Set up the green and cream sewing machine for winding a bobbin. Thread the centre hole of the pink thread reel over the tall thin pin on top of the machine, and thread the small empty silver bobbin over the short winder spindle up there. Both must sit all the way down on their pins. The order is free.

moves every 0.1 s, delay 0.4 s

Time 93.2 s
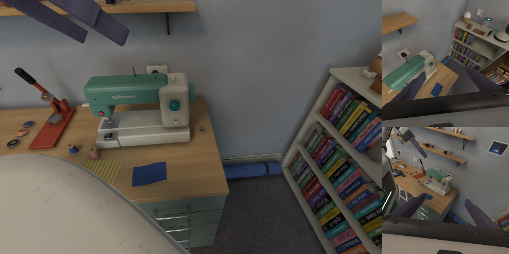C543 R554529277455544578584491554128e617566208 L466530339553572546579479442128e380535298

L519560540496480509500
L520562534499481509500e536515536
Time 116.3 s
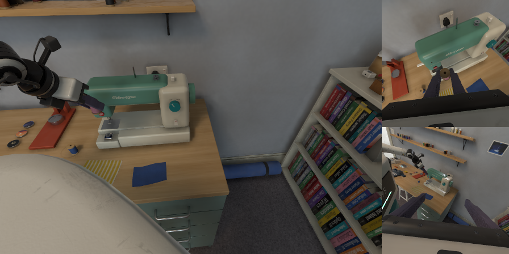C543 R554530277455544578584491554128e617567208 L429586373512579560598500479028e375533273

L523474534
L521482537501499500500
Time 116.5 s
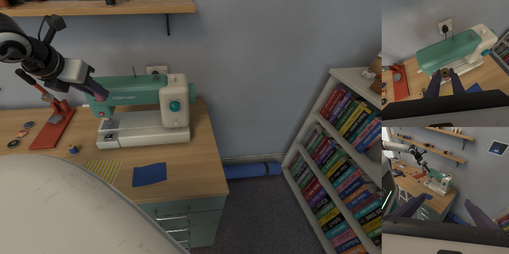C543 R554530277455544578584491554128e617567208 L435577377512579560598500480028e376532281

L518488538
L515493535501498500500
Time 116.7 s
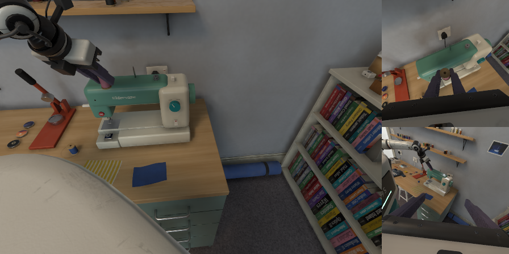C543 R554530277455543578584491554128e617567208 L440569383512579560598500480028e379533292

L513498530
L509504524
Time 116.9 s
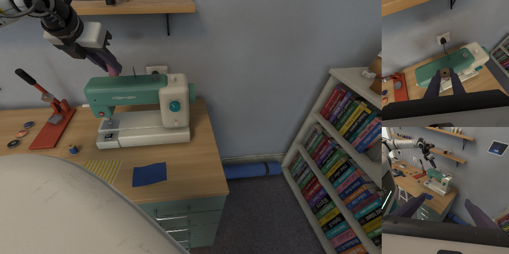C543 R554530277455544578584491554128e617567208 L444565391511579560598500481028e383534303

L506508518
L503509511
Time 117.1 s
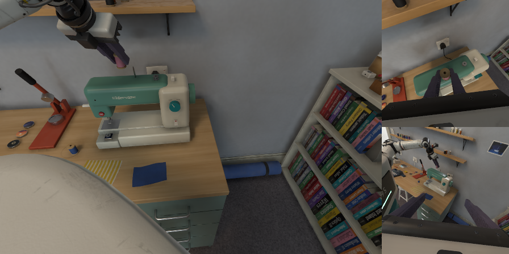C543 R554530277455544578584491554128e617567208 L448563399511579560598500482028e388536312

L501508506
L500504503
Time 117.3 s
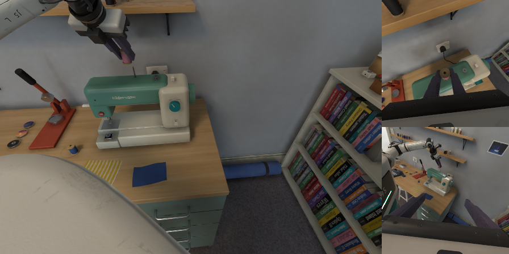C543 R554530277455544578584491554128e617567208 L450564405510579560599500483028e392537316

hold
hold
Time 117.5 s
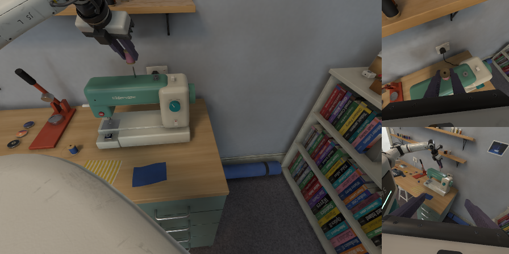C543 R554530277455544578584491554128e617567208 L451566408510579560598500483028e393538318

hold
hold
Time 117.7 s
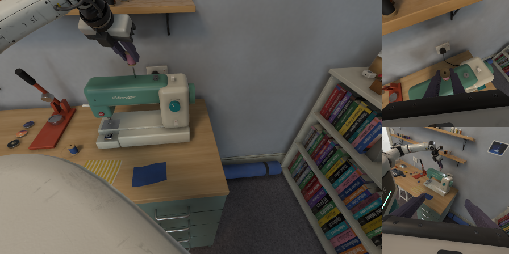C543 R554530277455544578584491554128e617567208 L451567408510579561599500483028e393538318

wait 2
L501501500
L501503500
L501505500
L500505500
L500505500
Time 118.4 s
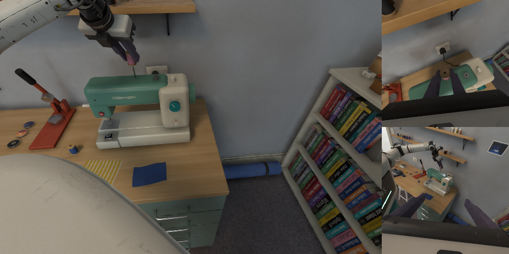C543 R554530277455544578584491554128e617567208 L451567408510579561598500483028e393538318

L500506500
L500506500
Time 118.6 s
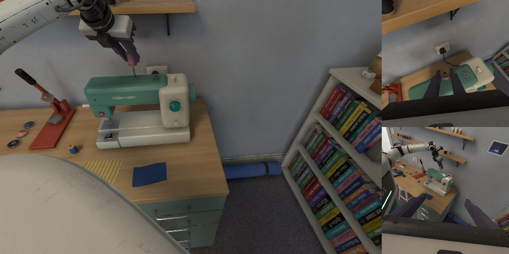C543 R554530277455544578584491554128e617567208 L451568408510579561598500483028e393538318

L500505500
L500505500
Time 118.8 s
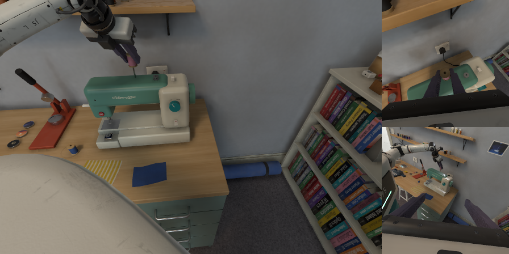C543 R554530277455544578584491554128e617567208 L451569408510579561598500483028e393538317

L500505500
L500505500
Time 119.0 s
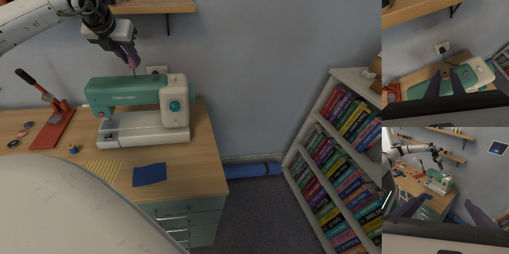C543 R554530277455544578584491554128e617567208 L451571408510579561598500483028e392538317

L500505500
L500506500
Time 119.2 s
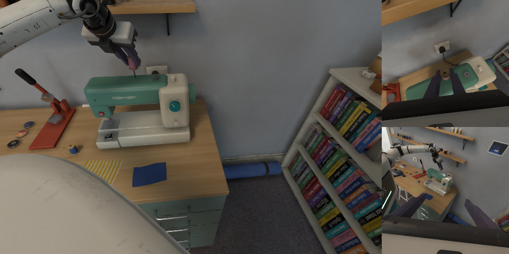C543 R554530277455544578584491554128e617567208 L451572408510579561598500483028e392538317

L500506500500499500500
L500505500
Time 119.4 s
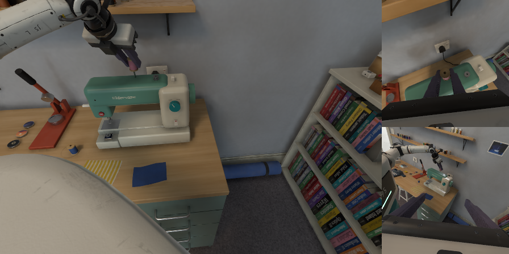C543 R554530277455544578584491554128e617567208 L451573408510579561599500483028e392538317

L500505500
L500505499
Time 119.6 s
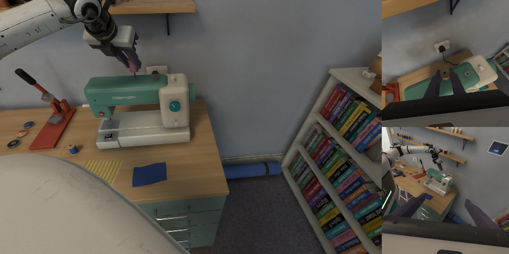C543 R554530277455544578584491554128e617567208 L451574408510579561598500483028e392538316

L500505500
L500505500
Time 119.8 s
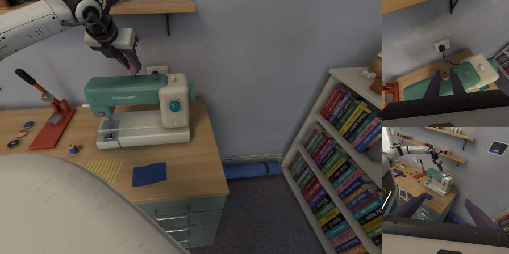C543 R554530277455544578584491554128e617567208 L451575408510579561599500484028e392538316

L500506500
L500506500
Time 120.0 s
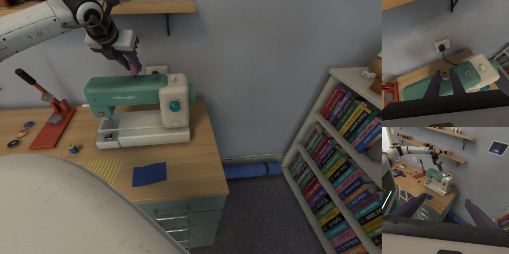C543 R554530277455544578584491554128e617567208 L451577408510579561599500484028e392537316

L500505500
L500504500
